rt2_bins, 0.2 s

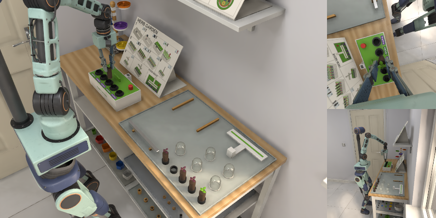R 382 239 208, -1 0 -100, -100 0 1, 25. Base. Camera -151 -935 1058, 44 60 -67, 80 -60 0

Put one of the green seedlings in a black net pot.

0 130 166 122 128 128 128 211 128 128 128
